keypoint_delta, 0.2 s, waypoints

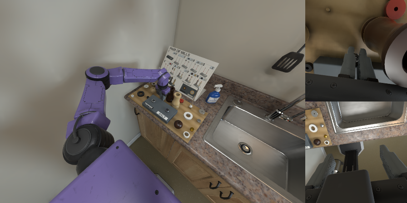R 480 117 170, 0 100 0, 76 0 -66, 94. L 77 558 526, 9 99 8, 70 0 -72, 11. Base. Head 41 49. Camera 603, 0 75 66, 100 0 0

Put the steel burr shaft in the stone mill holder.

R500500499 L471453502493501510508500495 B500500500
